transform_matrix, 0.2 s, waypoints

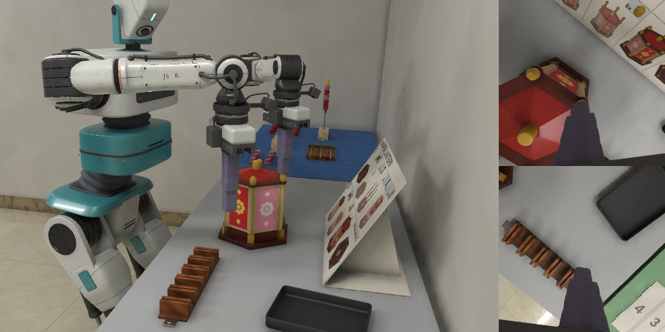R 529 -362 221, 0 0 -100, 70 -71 0, 0. L 542 -37 210, 0 0 -100, 85 -53 0, 0. Base. Camera 869 -1168 559, -33 90 -28, 93 36 3
right matrix: 0.713 0.701 -0.001 0.529 0.701 -0.713 0.000 -0.362 -0.001 0.000 -1.000 0.221; gripper: 0.000
left matrix: 0.530 0.848 0.003 0.542 0.848 -0.530 0.003 -0.037 0.004 0.001 -1.000 0.210; gripper: 0.000
base: 0.000 0.000 0.000

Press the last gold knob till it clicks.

left matrix: 0.528 0.850 0.002 0.542 0.850 -0.528 0.003 -0.037 0.003 0.000 -1.000 0.196
